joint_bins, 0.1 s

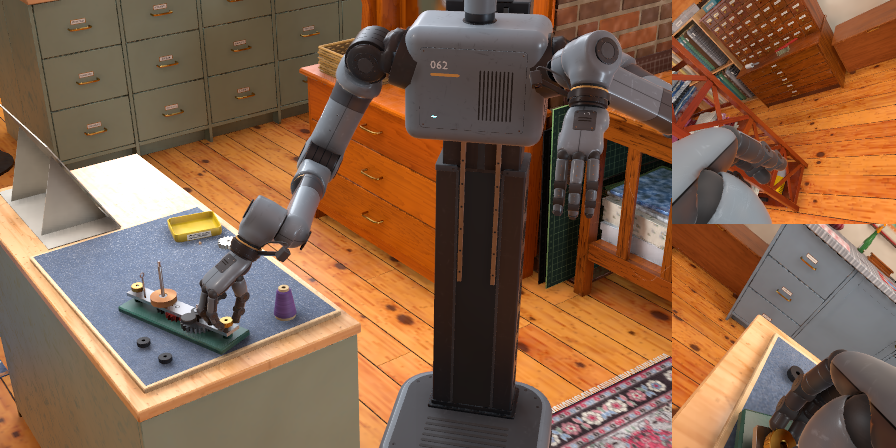R joints -8 27 -5 105 -4 -72 57, 502 -426 70, -1 0 -100, 72 -69 0, 19, tips 18 29 123, 25 65 124, 6 65 124, -13 41 60. L joints 44 64 -19 128 59 -98 53, 564 218 443, 0 1 -100, -100 1 0, 96, tips 17 13 122, 29 -106 123, 6 -107 125, -18 -107 121. Torso joints 719. Base. Camera 1977 253 1094, -85 -26 -45, -27 96 -3

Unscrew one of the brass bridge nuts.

123 151 127 129 170 151 89 11 128 128 128 128 128 128 128 128 128 128 128 128 128 128 128 128 128 128 128 255 128 128 128 128 128 128 128 128 128 128 128 128 129 128 128 128
